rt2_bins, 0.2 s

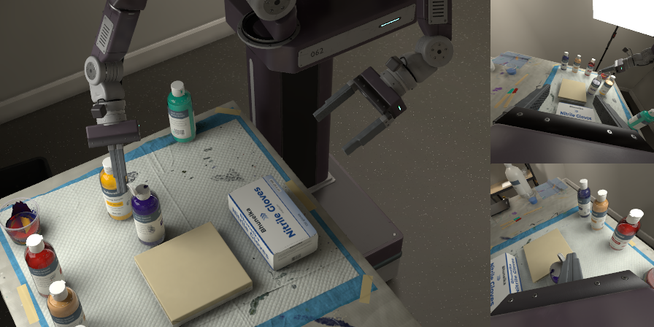R 185 -643 956, 65 -24 -72, -35 -94 0, 0. L 403 -235 1101, -3 -90 -44, -100 2 2, 100. Camera 1376 -936 2306, -60 31 -74, 49 87 -4

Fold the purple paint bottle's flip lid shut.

0 131 137 136 128 128 128 255 130 97 122 128 146 116 23
